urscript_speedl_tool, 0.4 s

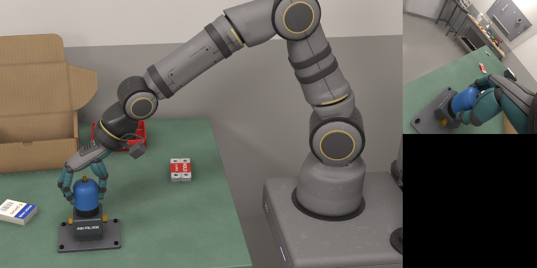R -209 712 1048, 1 100 0, -98 1 -18, 37, tips 12 15 105, 20 64 105, 4 64 105. Base. Camera 808, 0 48 88, 100 -1 0

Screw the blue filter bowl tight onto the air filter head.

speedl(in_tool([-0.002, 0.001, 0.000, 0.00, 0.00, 1.72]), a=5)
rq_move(186)
set_thumb([0.000, 0.000, 0.000])
set_index([0.000, 0.000, 0.000])
set_middle([0.000, 0.000, 0.000])
set_base([0.000, 0.000, 0.000])
